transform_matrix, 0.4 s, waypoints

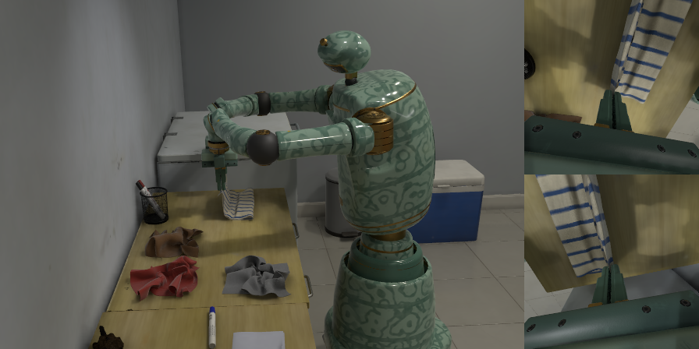R 550 -126 855, 0 -1 -100, 100 -1 0, 2. L 554 33 853, 0 -1 -100, -100 1 0, 2. Base. Camera 491 1752 1482, -4 -94 -33, -100 5 -3
right matrix: 0.008 1.000 -0.001 0.550 1.000 -0.008 -0.010 -0.126 -0.010 0.000 -1.000 0.855; gripper: 0.002
left matrix: -0.011 -1.000 -0.002 0.554 -1.000 0.011 -0.008 0.033 0.008 0.002 -1.000 0.853; gripper: 0.002
base: 0.000 0.000 0.000

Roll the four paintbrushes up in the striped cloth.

right matrix: 0.017 1.000 -0.010 0.516 1.000 -0.017 -0.008 -0.125 -0.009 -0.010 -1.000 0.871; gripper: 0.003
left matrix: -0.014 -1.000 -0.006 0.520 -1.000 0.014 -0.005 0.033 0.006 0.006 -1.000 0.869; gripper: 0.003
